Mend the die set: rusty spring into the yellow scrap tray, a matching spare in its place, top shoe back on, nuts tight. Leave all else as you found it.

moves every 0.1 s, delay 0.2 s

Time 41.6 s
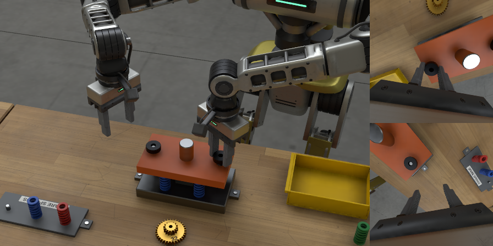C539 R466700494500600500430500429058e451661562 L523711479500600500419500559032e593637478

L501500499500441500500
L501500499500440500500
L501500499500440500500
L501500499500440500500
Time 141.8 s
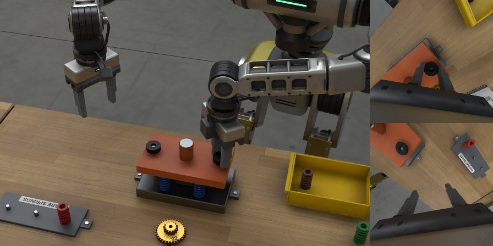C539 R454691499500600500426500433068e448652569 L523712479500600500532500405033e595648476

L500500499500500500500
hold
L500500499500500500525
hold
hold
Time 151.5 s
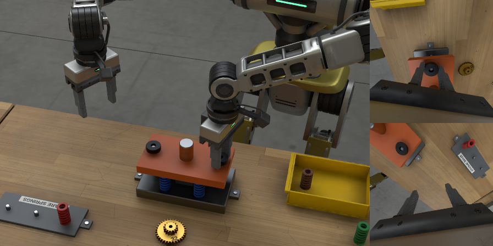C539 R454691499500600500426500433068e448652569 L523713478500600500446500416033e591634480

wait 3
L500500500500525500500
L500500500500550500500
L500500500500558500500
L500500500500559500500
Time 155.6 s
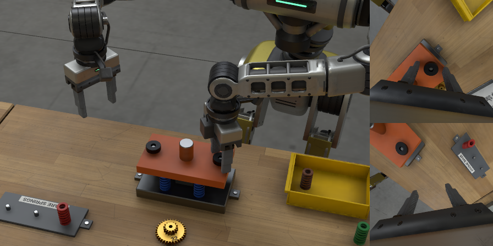C539 R454691499500600500426500433068e448652569 L523712479500600500531500405058e595649476

L527471495500497500504
L539475492500496500500
L547480492500495500504
L548483492500495500500
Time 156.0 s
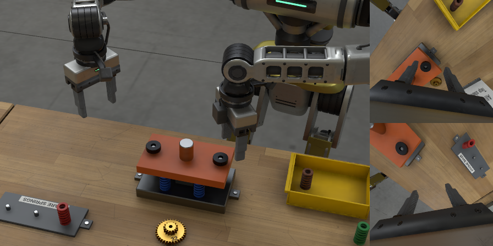C539 R454691499500600500426500433068e448652569 L531700477500600500533500406065e601643474

L544484492500496500500e544491498
L534488494500497499500e533491501
L522493496500498499500
L511497498
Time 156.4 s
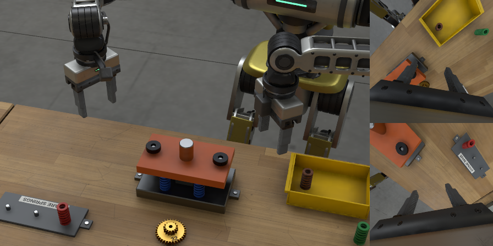C539 R454691499500600500426500433068e448652569 L551692473499600500540500408069e622639471

hold
hold
hold
hold
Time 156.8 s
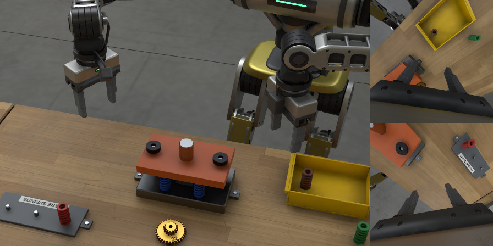C539 R454691499500600500426500433068e448652569 L556691473500600500541500409069e628638472

L500500500500499500500
hold
L500501499
hold
L500500500
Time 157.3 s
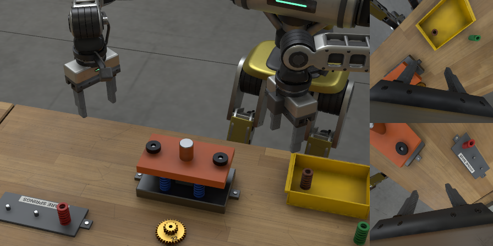C539 R454691499500600500426500433068e448652569 L556691473500600500542500409069e628638472

hold
hold
hold
hold
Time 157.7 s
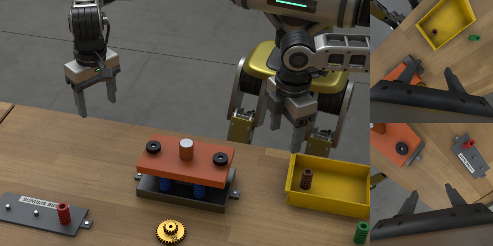C539 R454691499500600500426500433068e448652569 L556691473500600500542500409069e628638472

hold
hold
hold
hold
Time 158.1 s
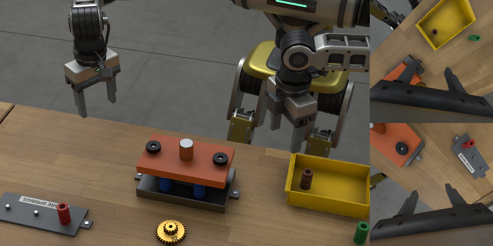C539 R454691499500600500426500433068e448652569 L556691473500600500542500409069e628638472

done
